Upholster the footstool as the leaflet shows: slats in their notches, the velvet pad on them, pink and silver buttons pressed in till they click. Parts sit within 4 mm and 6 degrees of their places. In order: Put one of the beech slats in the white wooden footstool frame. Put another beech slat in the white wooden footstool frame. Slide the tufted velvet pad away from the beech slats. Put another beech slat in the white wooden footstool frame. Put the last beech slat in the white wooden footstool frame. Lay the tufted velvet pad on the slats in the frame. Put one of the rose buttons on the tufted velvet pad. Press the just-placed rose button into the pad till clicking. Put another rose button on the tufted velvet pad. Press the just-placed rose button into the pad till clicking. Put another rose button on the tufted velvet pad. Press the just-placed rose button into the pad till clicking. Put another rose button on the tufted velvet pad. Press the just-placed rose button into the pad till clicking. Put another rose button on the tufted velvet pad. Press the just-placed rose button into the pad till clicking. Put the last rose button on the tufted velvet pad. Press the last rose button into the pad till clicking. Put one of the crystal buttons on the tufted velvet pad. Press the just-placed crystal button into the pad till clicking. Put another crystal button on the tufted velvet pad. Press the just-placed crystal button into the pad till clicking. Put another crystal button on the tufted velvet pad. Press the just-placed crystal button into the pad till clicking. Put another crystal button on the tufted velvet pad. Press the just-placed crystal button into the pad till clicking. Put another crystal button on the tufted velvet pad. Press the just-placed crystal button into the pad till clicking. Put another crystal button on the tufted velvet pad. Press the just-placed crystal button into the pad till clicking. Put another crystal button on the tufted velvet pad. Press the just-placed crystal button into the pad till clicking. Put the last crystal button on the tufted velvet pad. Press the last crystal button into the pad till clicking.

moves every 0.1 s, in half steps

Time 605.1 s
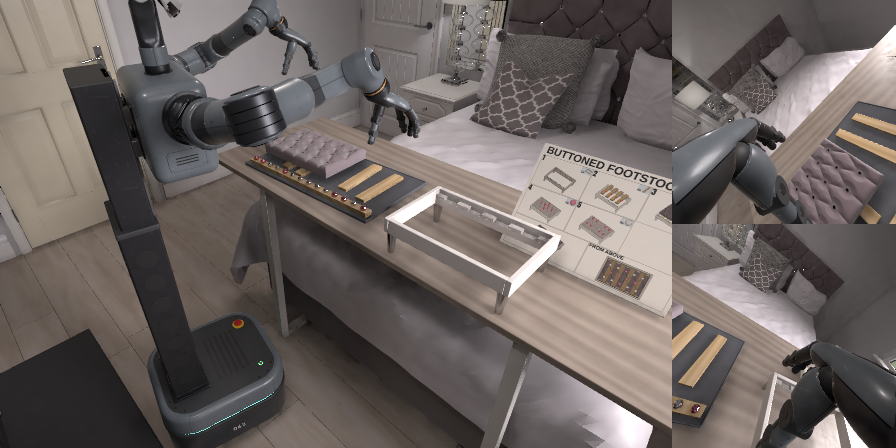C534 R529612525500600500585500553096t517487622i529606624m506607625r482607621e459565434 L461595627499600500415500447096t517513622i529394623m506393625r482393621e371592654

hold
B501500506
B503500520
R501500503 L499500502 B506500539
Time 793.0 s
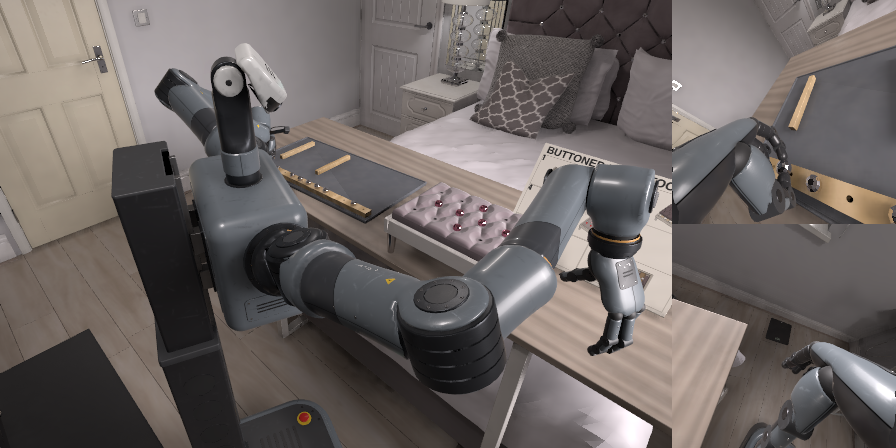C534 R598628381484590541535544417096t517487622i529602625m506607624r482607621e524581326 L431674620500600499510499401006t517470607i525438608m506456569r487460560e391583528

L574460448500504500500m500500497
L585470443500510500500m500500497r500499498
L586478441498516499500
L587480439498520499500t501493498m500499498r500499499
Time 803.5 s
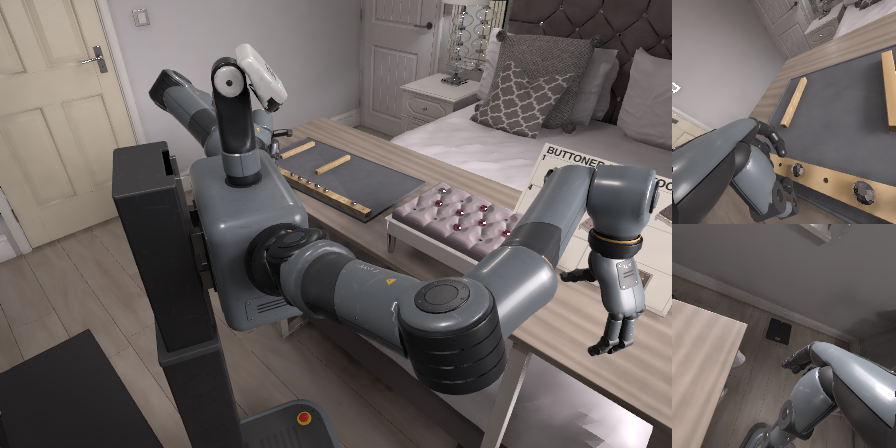C534 R599628381484590541535544417096t517487622i529602625m506607624r482607621e524581326 L434675615501600500508500400015t517476607i526432609m506456575r487460567e389583526

hold
hold
L505516503499500502500
L509530508497498501500
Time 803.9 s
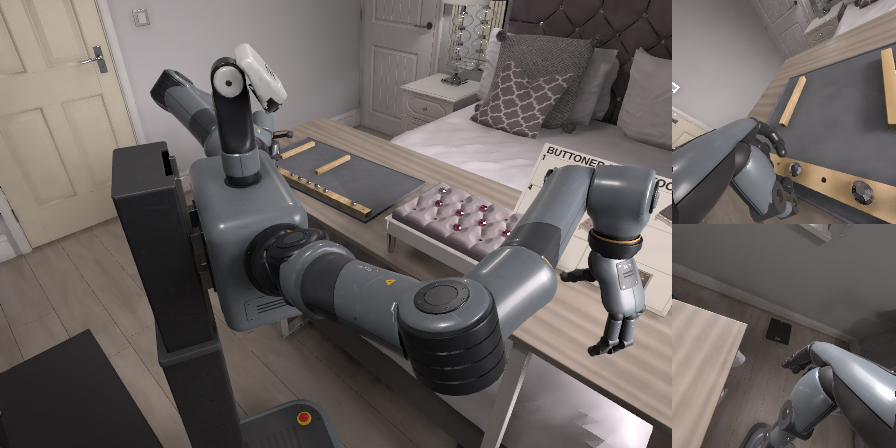C534 R599628381484590541535544417096t517487622i529602625m506607624r482607621e524581326 L435678615500600499508499400015t517476607i526432609m506456575r487460567e390583527

L507532507
L502526501
L498522499
L500516500
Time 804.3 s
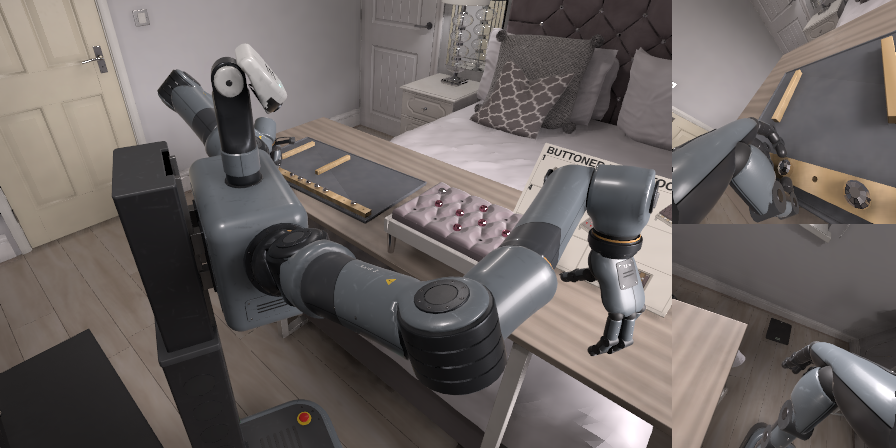C534 R599628381484590541535544417096t517487622i529602625m506607624r482607621e524581326 L435683616500600499509498400015t517476607i526432609m506456575r487460567e393584530

hold
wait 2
Lt500498501i500502501
Lt500495501i500504501
Li500504500
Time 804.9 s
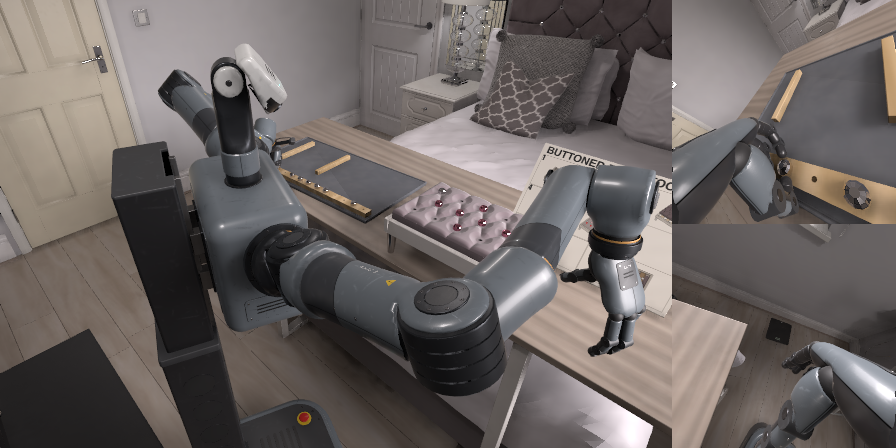C534 R599628381484590541535544417096t517487622i529602625m506607624r482607621e524581326 L435683616501600499509499400012t517474608i526434609m506456575r487460567e393584531

Li500505500
L498506499t500498500i500505500
Lt500501500i500501500
Lt500500499i500501499
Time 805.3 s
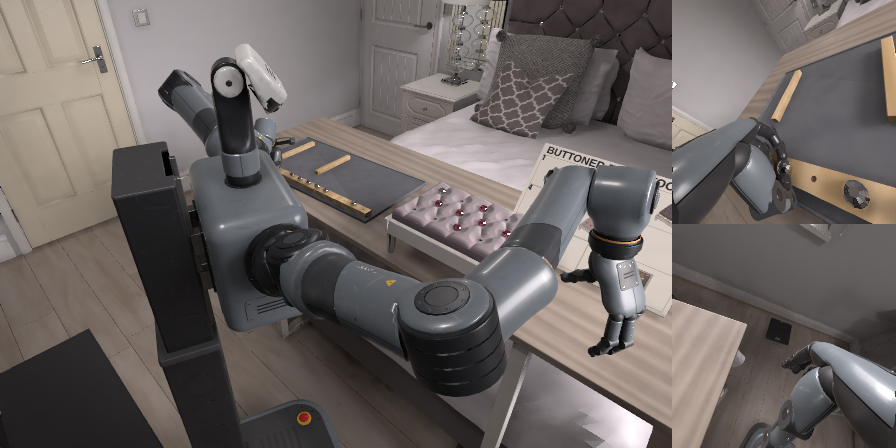C534 R599628381484590541535544417096t517487622i529602625m506607624r482607621e524581326 L435683616501600499509499400008t517471607i525438608m506456575r487460567e393584531

Lt501497498i500504498m500500497r500500497
L500502500t501495498i500506498
L500488500m500500497r500500497
L502468497t500494499i499507498m500500497r500500497
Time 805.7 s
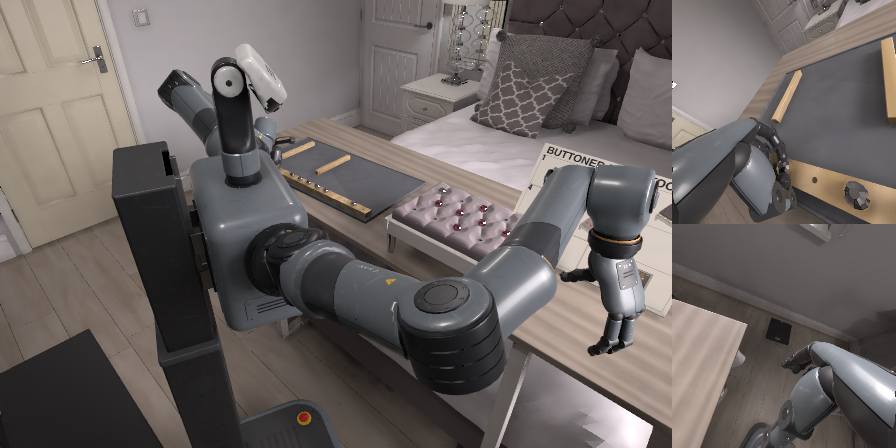C534 R599628381484590541535544417096t517487622i529602625m506607624r482607621e524581326 L436682616500600499509499400007t517471607i525439608m506456571r487460563e393584530

L515448488t501493498m500500497r500500497
L532438476m500500497r500500497e479492474
L557444460500502500500t501492498i499507497m500500497r500500497e485500483
L577456447500506500500e492500490
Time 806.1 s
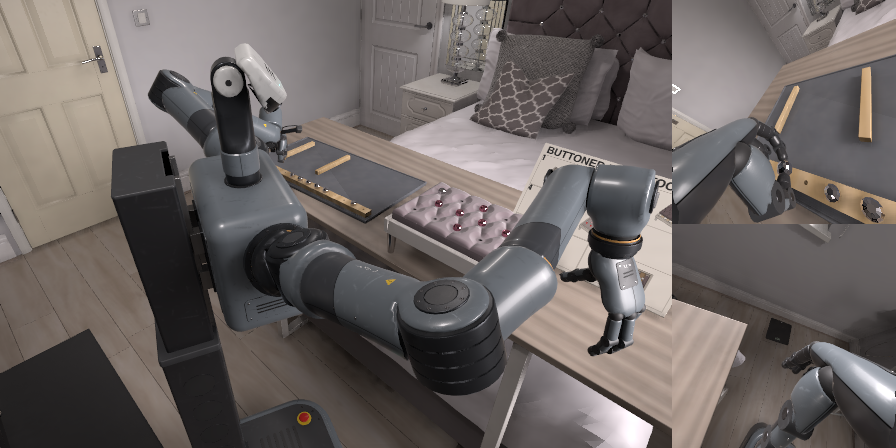C534 R598628381484590541535544417096t517487622i529602625m506607624r482607621e524581326 L445670609500600499508499400006t516470607i525439609m506456567r487460559e389583525

L586468441499512502500m500500497r500499498e497502498
L588472441500518500500e502498501
L590474439500522500500e506500506
L586478437498524499500t502493498m500499498r500499499
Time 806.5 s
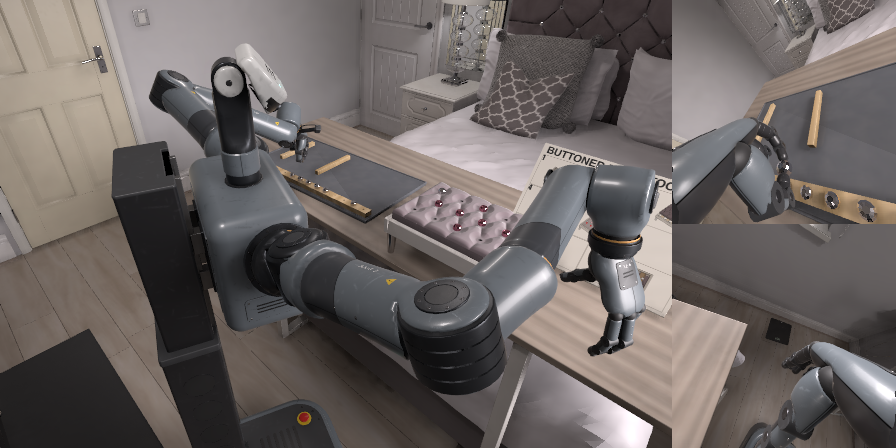C534 R599628381484590541535544417096t517487622i529602625m506607624r482607621e524581326 L464663595500600499493499400006t516470607i525439609m506456565r487459558e389583525

L587476439498526499500
L588476438500528500500
L589478436500528500500
L588478438498530499500
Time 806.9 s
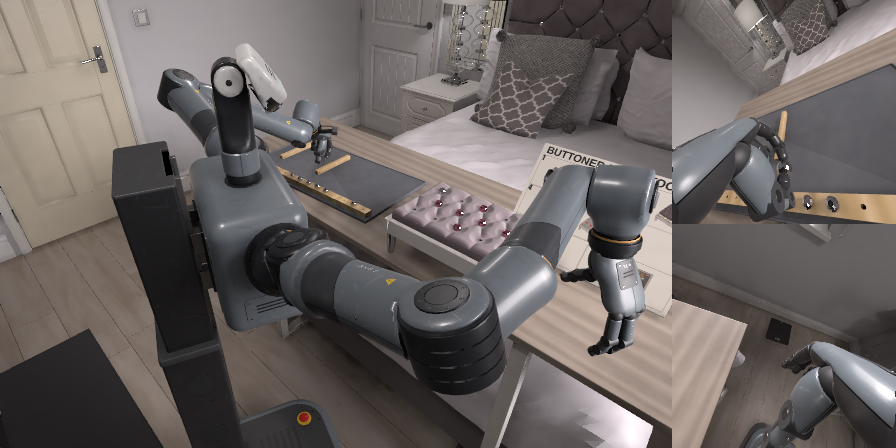C534 R599628381484590541535544417096t517487622i529602625m506607624r482607621e524581326 L483658581499600499473499404006t516470607i525439609m506455563r487458557e392583529

L588476438498532499500
L588476438500532500500
L586476437501530498500
L586478434499532497500
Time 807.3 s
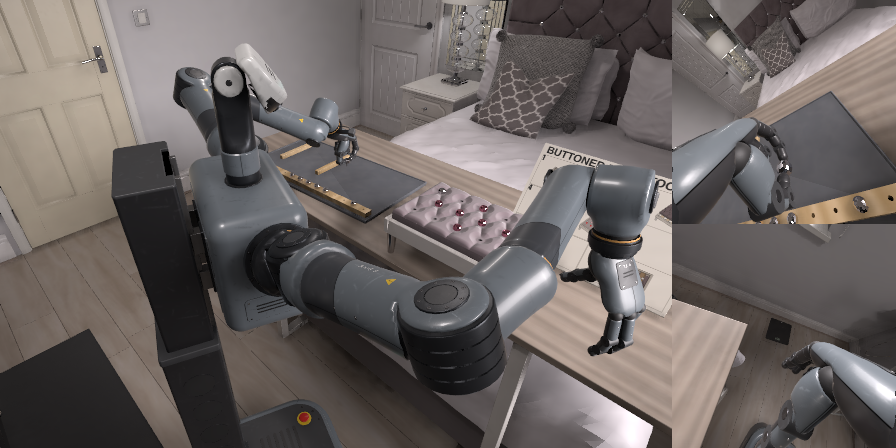C534 R599628381484590541535544417096t517487622i529602625m506607624r482607621e524581326 L502653567500600500450500413006t516470607i525439609m506455563r487458557e400584536

L582478432500532500500
L580478428500530500500
L576478423500530500500
L572480418498530499500
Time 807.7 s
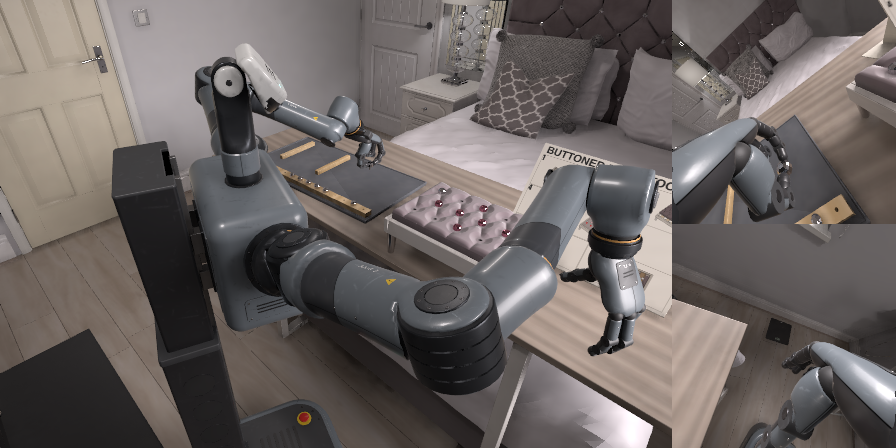C534 R599628381484590541535544417096t517487622i529602625m506607624r482607621e524581326 L519648550499600500431499427006t516470607i525439609m506455563r487458557e411585543

L564480415499530497500
L560480410501528498500
L557482408500526500500t503493498i500508496r500499499e566498519
L554486406498524499500
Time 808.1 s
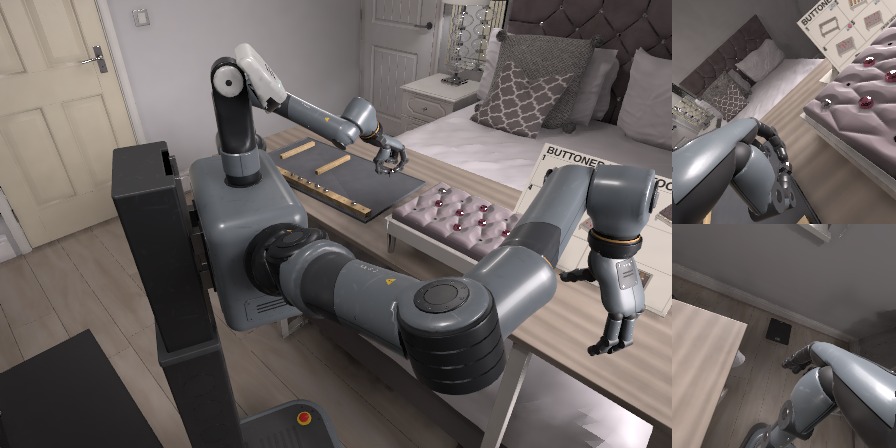C534 R599628381484590541535544417096t517487622i529602625m506607624r482607621e524581326 L532644531500600500418500443006t517470607i525439609m506455563r486457557e424586548

L550486401498522499500
L544490400500518500500
L540494402500512500500
L535502409e584498499
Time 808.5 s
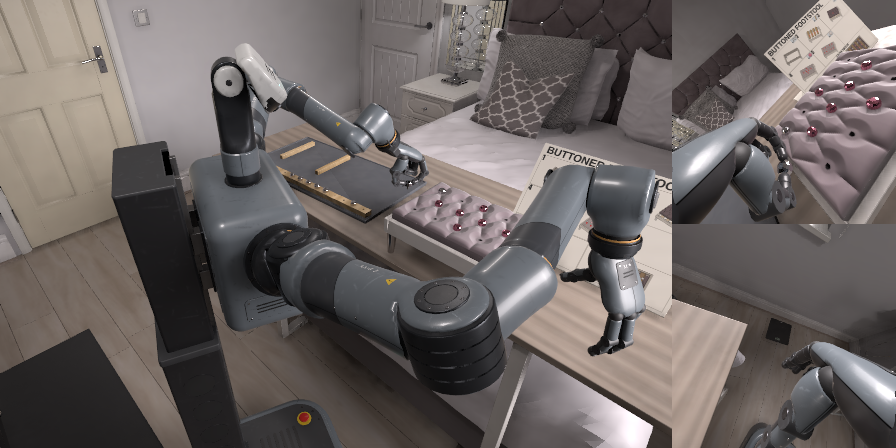C534 R599628381484590541535544417096t517487622i529602625m506607624r482607621e524581326 L541643509500600500412500453007t517470607i525439609m506455563r486457556e442586550

L524522434498502499500e565500495
L511536464e540512497
L503528488
hold
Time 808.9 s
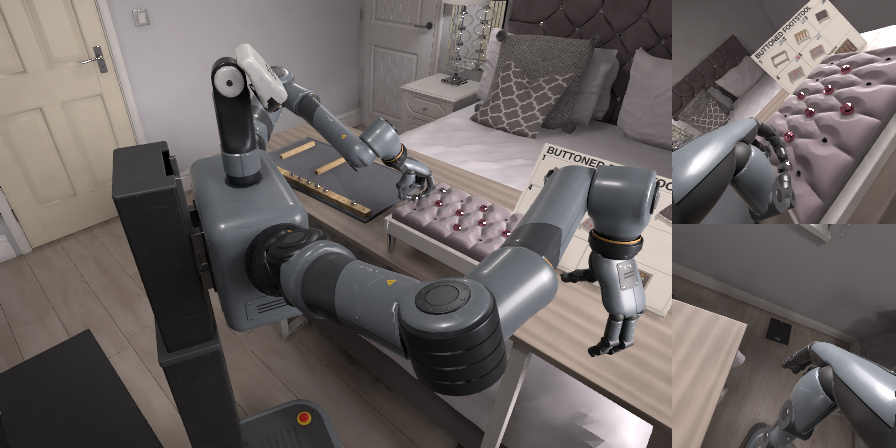C534 R599628381484590541535544417096t517487622i529602625m506607624r482607621e524581326 L544648502500600500411500454007t517470607i525439609m506455563r486457556e452587549

hold
L500500500
hold
hold
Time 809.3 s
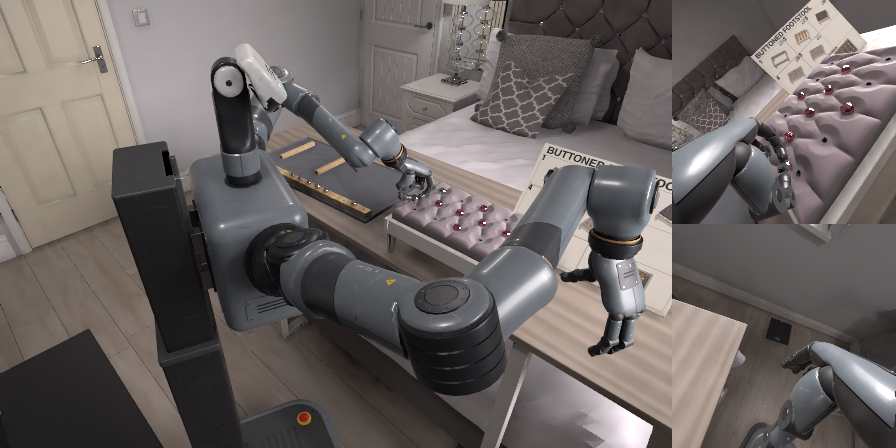C534 R599628381484590541535544417096t517487622i529602625m506607624r482607621e524581326 L544648502500600500411500454007t517470607i525439609m506455563r486457556e452587549

hold
L501502498
L502506494
L504508491502500501500
L503508492
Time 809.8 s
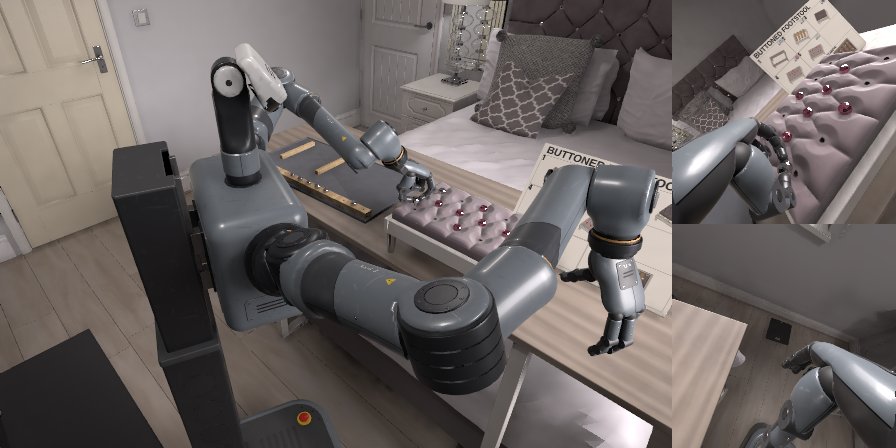C534 R599628381484590541535544417096t517487622i529602625m506607624r482607621e524581326 L544649501500600500411500454007t517470607i525439609m506455563r486457556e454588549

L502510497
L500510500
L499508502
L500506500
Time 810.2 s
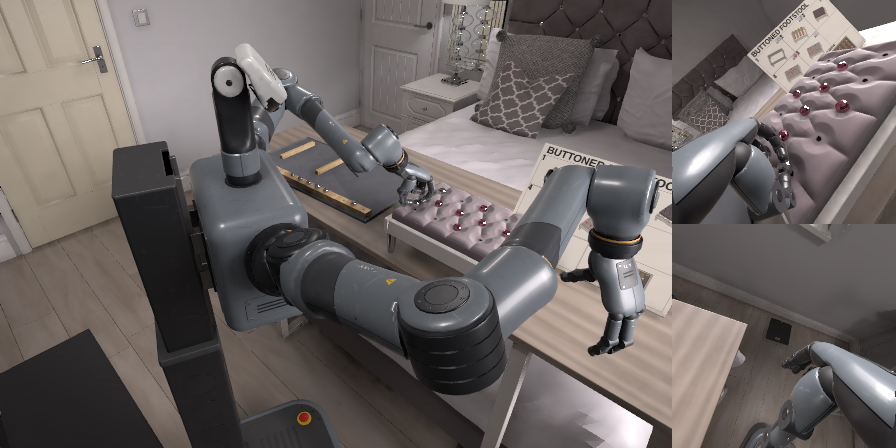C534 R599628381484590541535544417096t517487622i529602625m506607624r482607621e524581326 L545651500500600500411500454007t517470607i525439609m506455563r486457556e455589549

L500506500
L500508500
L500508500
L498508499
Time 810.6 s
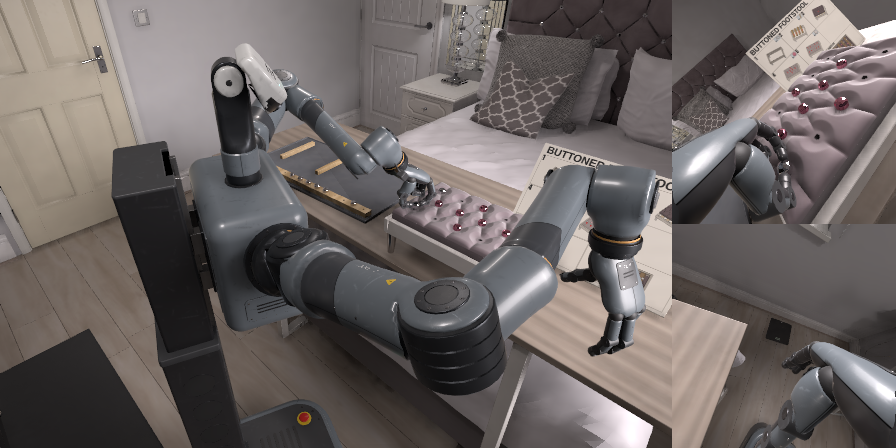C534 R599628381484590541535544417096t517487622i529602625m506607624r482607621e524581326 L545653500500600500411500454007t517470607i525439609m506455563r486457556e455589549

hold
hold
hold
L500500500t501497499i500504498
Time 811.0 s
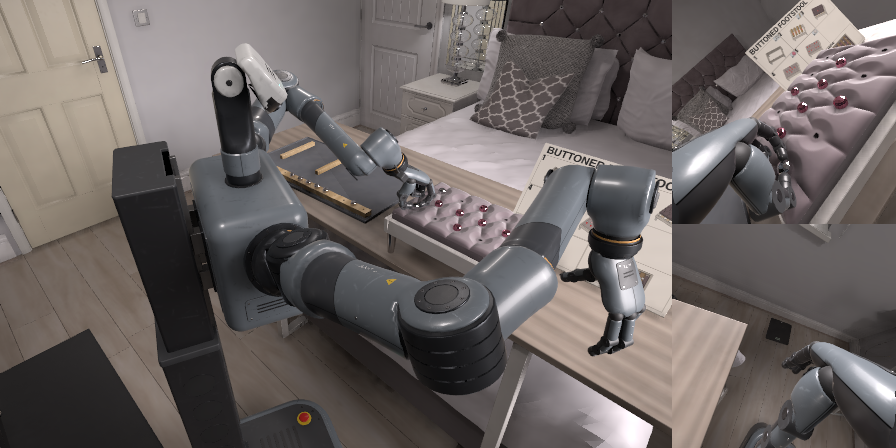C534 R599628381484590541535544417096t517487622i529602625m506607624r482607621e524581326 L545654500500600500411500454007t517470607i525439609m506455563r486457556e455590549

L500502500t500501500i500501500
Li500499500
L500502500t500501500i500498500
Lt500502500i500498500
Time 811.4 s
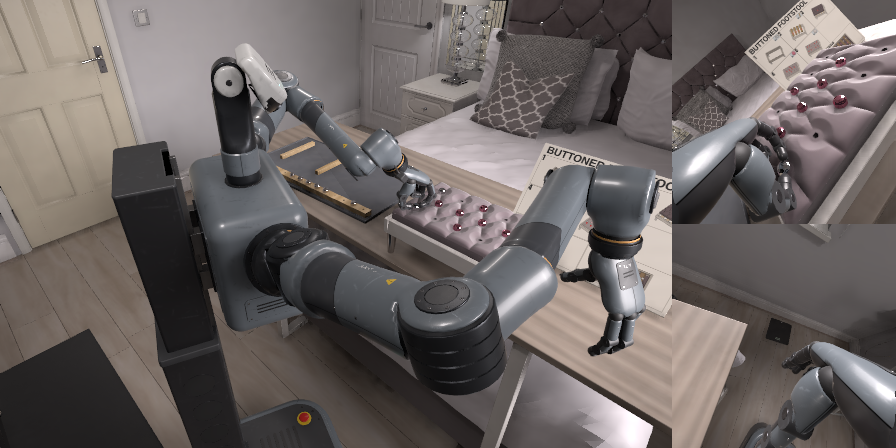C534 R599628381484590541535544417096t517487622i529602625m506607624r482607621e524581326 L545654500500600500411500454009t517472608i525437609m506455563r486457556e455590549

L500498500t500503500i500497500
L500488500t500505500i500495500m500501504r500501504
L502480501t500502500m500500506r500503506
L508482505m500499507r500503507
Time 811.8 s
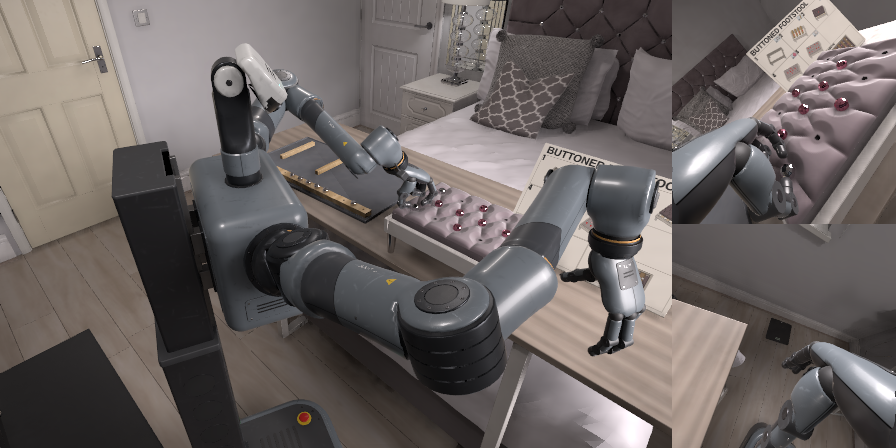C534 R599628381484590541535544417096t517487622i529602625m506607624r482607621e524581326 L545652500500600500411500454015t517476608i526433609m506456567r487459560e455589549

L517490511m500500506r500501505
L523498512m500501505r500500504
L522506514
L512516508m500500502r500500502
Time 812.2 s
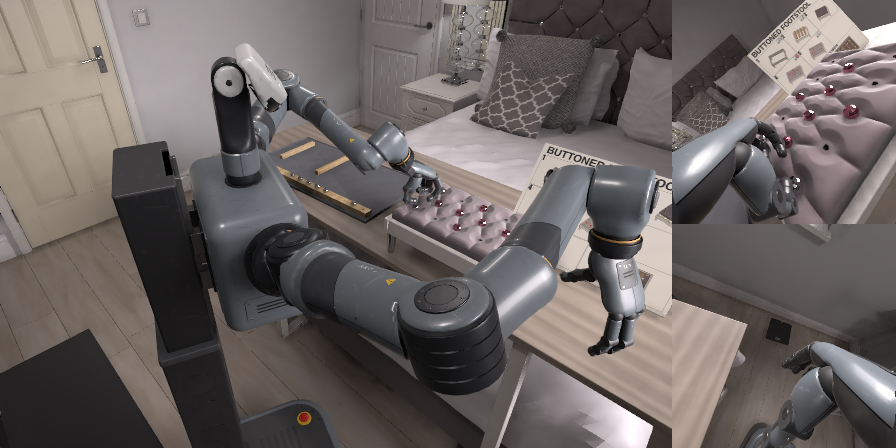C534 R599628381484590541535544417096t517487622i529602625m506607624r482607621e524581326 L549651503499600500411500454015t517476608i526432609m506456574r487460566e456589549

L503522502
L498520499
L499518502t501500501
Lt501501502
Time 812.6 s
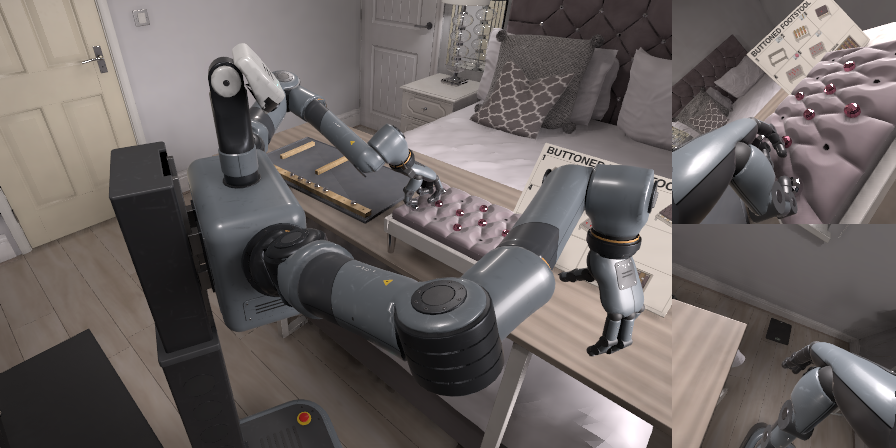C534 R598628381484590541535544417096t517487622i529602625m506607624r482607621e524581326 L549652503500600500411500454014t516474606i526432609m506456575r487460567e457590549

hold
L502514501t501502503
L501494503e499490497
L499474509e491482496
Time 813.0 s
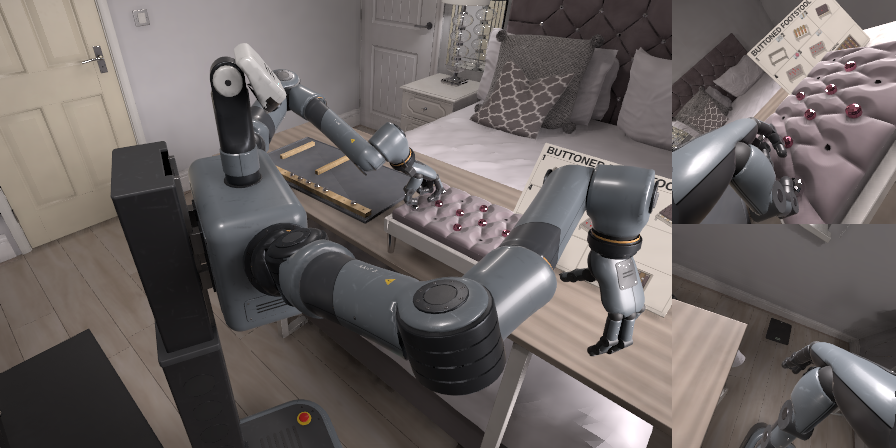C534 R599628381484590541535544417096t517487622i529602625m506607624r482607621e524581326 L549651504499600500411499454015t518476608i526432609m506456575r487460567e457589549

L484460532e455480504
L462460559501498498500t500500499
L448476581501490498500
L441496591500484500500
